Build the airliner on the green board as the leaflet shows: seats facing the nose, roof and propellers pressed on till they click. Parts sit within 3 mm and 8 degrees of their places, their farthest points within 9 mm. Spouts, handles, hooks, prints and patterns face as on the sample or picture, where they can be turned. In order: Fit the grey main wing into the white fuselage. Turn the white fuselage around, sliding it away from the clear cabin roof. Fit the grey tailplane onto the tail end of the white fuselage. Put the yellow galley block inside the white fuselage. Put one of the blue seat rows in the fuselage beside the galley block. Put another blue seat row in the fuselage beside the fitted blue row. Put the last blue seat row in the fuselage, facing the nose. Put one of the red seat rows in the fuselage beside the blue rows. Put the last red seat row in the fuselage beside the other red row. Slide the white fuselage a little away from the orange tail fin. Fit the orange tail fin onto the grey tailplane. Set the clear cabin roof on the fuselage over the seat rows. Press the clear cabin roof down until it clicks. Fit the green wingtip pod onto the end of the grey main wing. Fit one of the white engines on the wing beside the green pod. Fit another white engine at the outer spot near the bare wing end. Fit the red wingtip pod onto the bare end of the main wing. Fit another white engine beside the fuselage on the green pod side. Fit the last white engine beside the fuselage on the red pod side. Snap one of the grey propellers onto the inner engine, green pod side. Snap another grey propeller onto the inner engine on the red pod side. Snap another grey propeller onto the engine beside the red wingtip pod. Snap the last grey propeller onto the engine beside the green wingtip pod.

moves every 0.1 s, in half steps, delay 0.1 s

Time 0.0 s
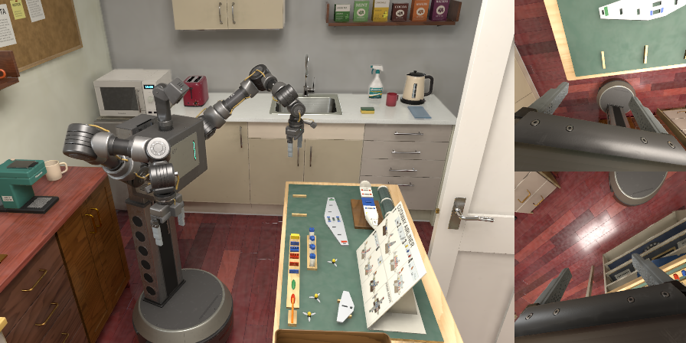C527 R424698528500600500544500590110e363619541 L541704699500600500455500411110e503626748

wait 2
R497500499
R494498497501502497500
R488496495502504496500
R484496496504506495500
R480496493503506494500e468506500
R475496493505508493500e460506502
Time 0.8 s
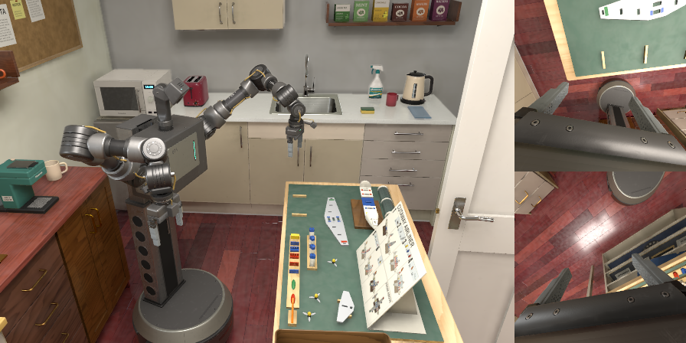C527 R421697527503600502547497588110e357621540 L541704699500600500455500411110e503626748

R474496494506508490500e454512501
R471498494507508489500e449518500
R469500495507508489500e445524497
R468502497509510488500e442530496
R469506499513510486500e440536496
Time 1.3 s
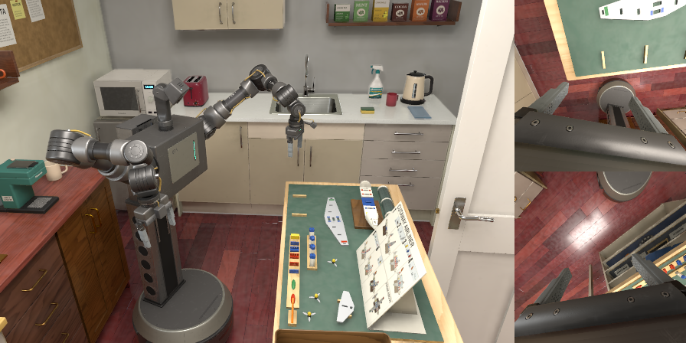C527 R414697525512599507552488584110e344626540 L541704699500600500455500411110e503626748

R471508503514508485500e439542494
R475512505516506484500e440550493
R481516511515506482500e444558491
R486518515517504481500e447562492
R493518520519500480500e455566489
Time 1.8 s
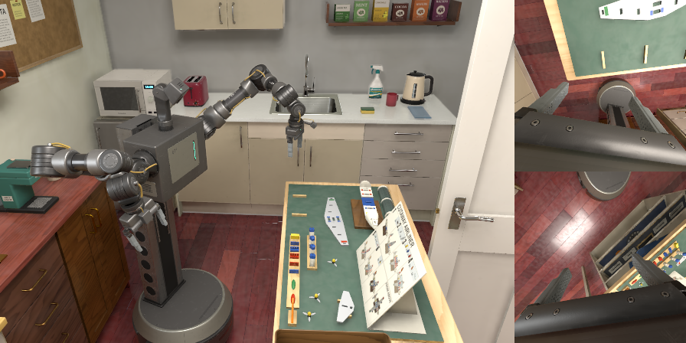C527 R408700527529594519554467577110e329639538 L541704699500600500455500411110e503626748

R501520525521498481500
R510522529521496481500
R517520534520492479500
R526518538520488479500e487580477
R533514541519486480500e503582473
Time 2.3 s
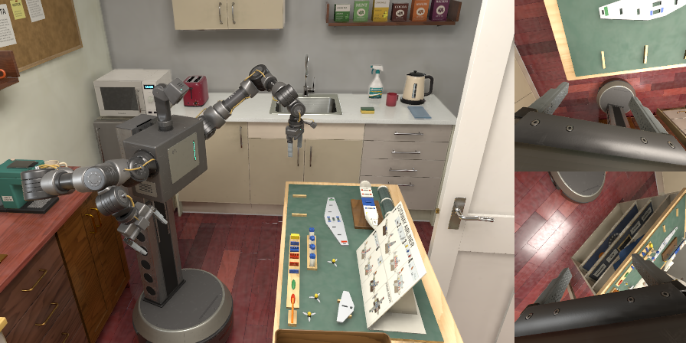C527 R410705534542584535544447572110e322658534 L541704699500600500455500411110e503626748

R540510549517484481500e516578472
R544504553517480481500e525572472
R548496555515476482500e536560470
R550492559512474484500e546550469
R549486562510474485500e556542470
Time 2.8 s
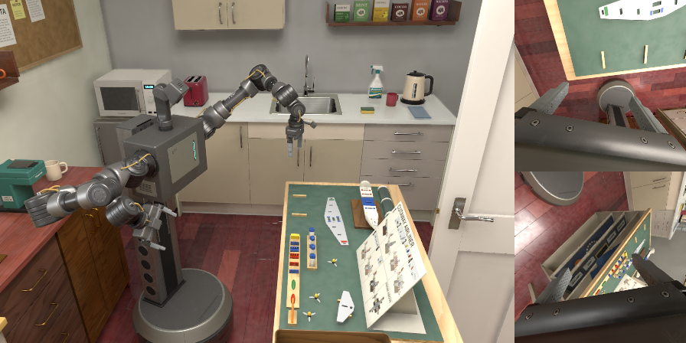C527 R422706548547569555520431569110e330675527 L541704699500600500455500411110e503626748

R549480564508472486500e560536472
R544476565504470486500e564524475
R542476564500470488500e566510478
R536472562497470490500e567494480
R531470561495470491500e569488483
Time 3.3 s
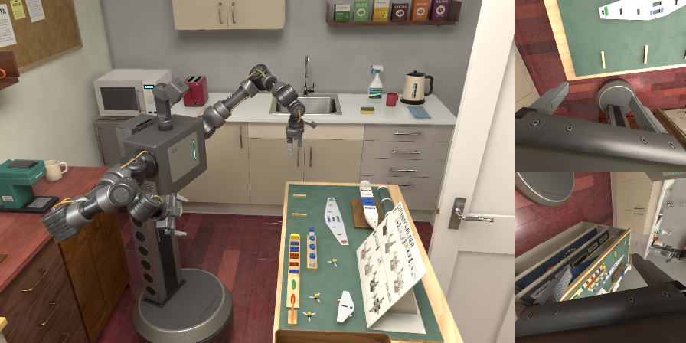C527 R433700564538563568495428569110e346679520 L541705699500600500455500411110e503626748

R527468558493470492500e568476486
R520470555491472496500e567468489
R516472551489474497500e559462491
R511474547486476496500e555456498
R509474543485478497500e552450502
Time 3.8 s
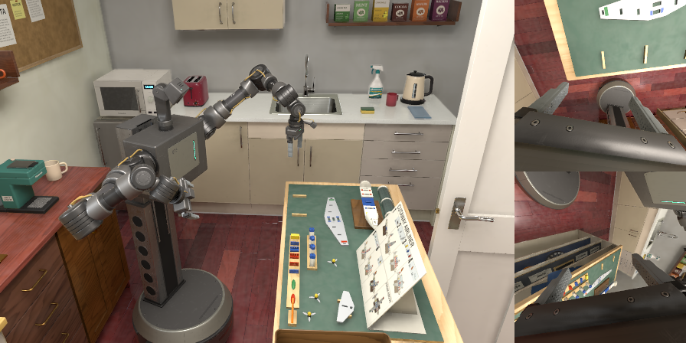C527 R438694576525567570477434571110e362671518 L541704699500600500455500411110e503626748

R506476538484480500500e546446503
R503480533484482500500e539446507
R500482528484484500500e528446509
R498484524484488500500e522450510
R498486520486490499500e520452514
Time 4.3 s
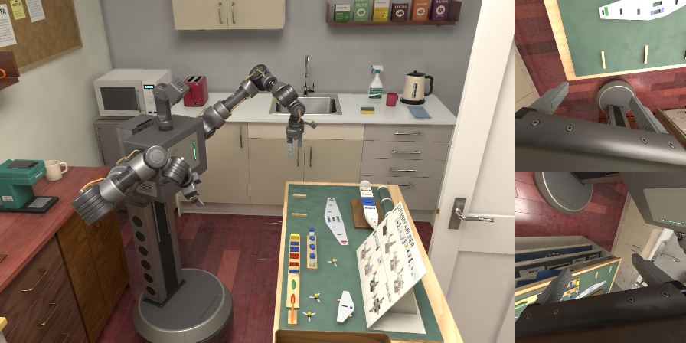C527 R439688585514577562464445576110e371658520 L541704699500600500455500411110e503626748

R496486516487490501500e517456513
R495488512487492501500e512458514
R497490511488494500500e512464514
R498492508491496501500e509470511
R497494506492496502500e505474509
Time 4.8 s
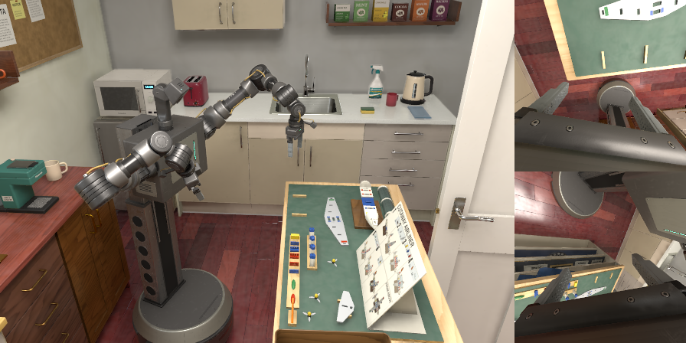C527 R438686588510583555460453579110e374648523 L541704699500600500455500411110e503626748

R498496504494496501500
R497498502496498500500
R498498501
hold
hold
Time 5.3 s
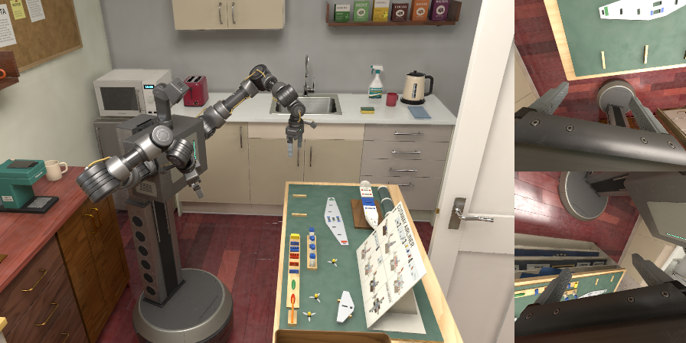C527 R437685589509585552459456580110e375645524 L541704699500600500455500411110e503626748

hold
R500494500e498490501 L500492500e500494500
R500480500e498478501 L500480500e500480500
R500464500e500462500 L500464500e500464500
R498450501e501452502 L498450501e498452501
R498440501e502446503 L498440501e496446498
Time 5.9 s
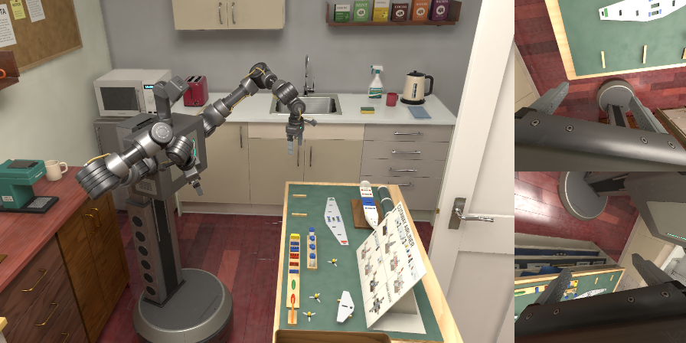C527 R437680588509585552459456580110e375639524 L541699699500600500455500411110e503619748

R500446500e501450502 L498446501e497450499
R500450500e501452502 L500450500e499452498
R500456500e500456500 L500456500e500456500
R500458500e500456500 L502458499e500458500
R500458500e500456500 L500458500e500458500
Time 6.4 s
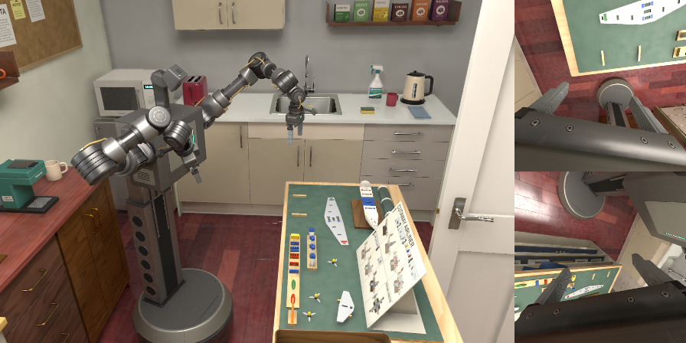C527 R437667589509585552459456580110e375627525 L541686699500600500455500411110e502608748

R500458500e502458499 L500458500e500458500
R500456500e502458499 L500456500e500456500
R500462500e499458498 L500460500e503458501
R500472500e499464498 L500472500e504466502
hold
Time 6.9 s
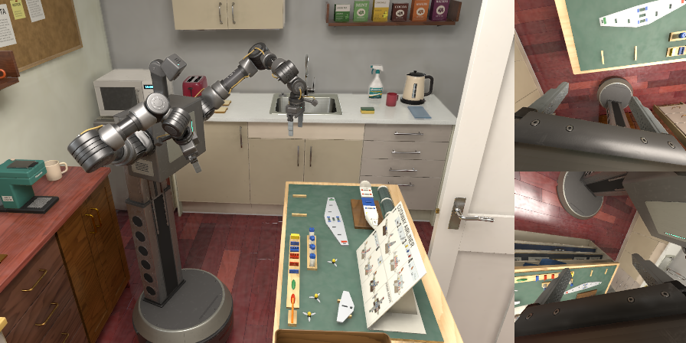C527 R437656589509585552459456580110e375617525 L541675699500600500455500411110e503597748

hold
R500500500
hold
hold
hold
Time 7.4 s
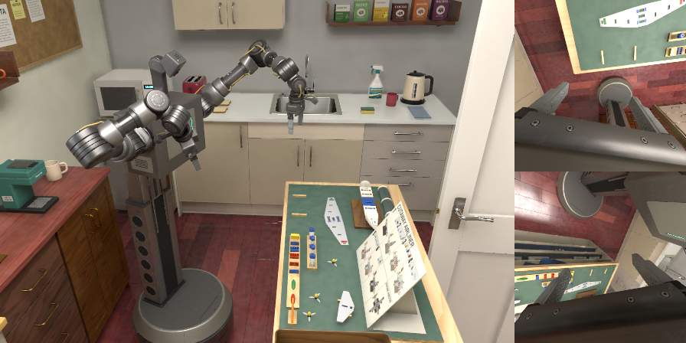C527 R437656588509585552459456580110e375616524 L541675699500600500455500411110e503597748

B500500506
B500500521
L499500503 B500500536
R503498505 B500500541
B500500534
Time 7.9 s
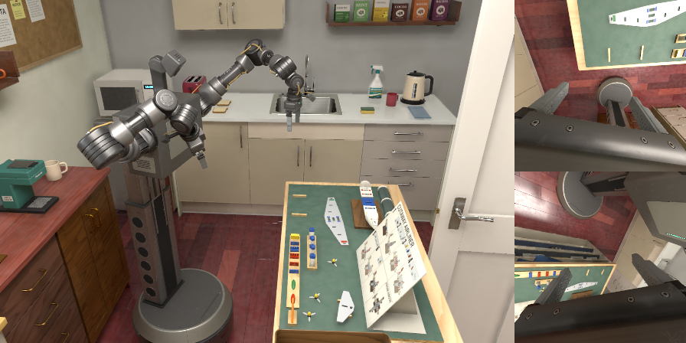C527 R445656593504585552452456576110e389616524 L539675713500600500464500407110e496597758

B500500518
B502500509
L497496490 B506500513
B511500525
L506502503 B516501537
